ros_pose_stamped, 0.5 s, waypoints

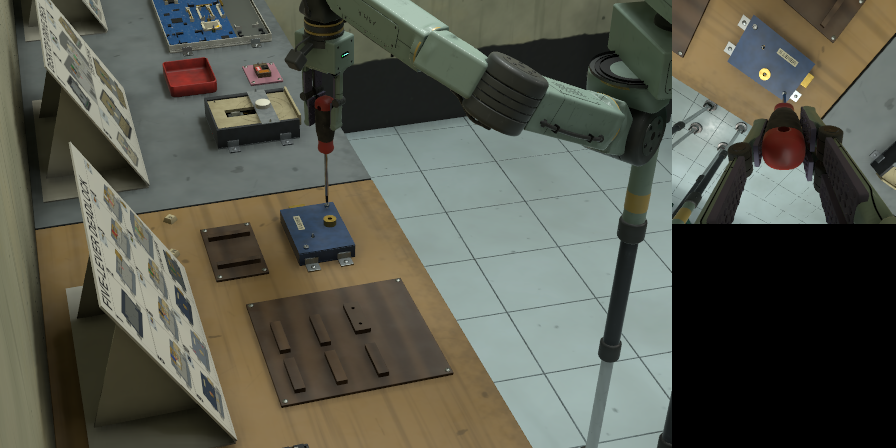R 704 -109 202, 0 0 -100, 65 -76 0, 31. Base. Camera 982 1520 1063, -15 -82 -55, -98 18 -1
pose: {position: {x: 0.7041, y: -0.1090, z: 0.2021}, orientation: {x: -0.937, y: -0.348, z: 0.002, w: 0.000}}
gripper: {position: 0.0309}
base: {forward: 0.0000, left: 0.0000, turn_left: 0.000}

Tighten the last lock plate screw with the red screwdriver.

pose: {position: {x: 0.7036, y: -0.1092, z: 0.2023}, orientation: {x: -0.770, y: -0.639, z: 0.001, w: 0.001}}
gripper: {position: 0.0219}
base: {forward: -0.0003, left: -0.0001, turn_left: 0.000}
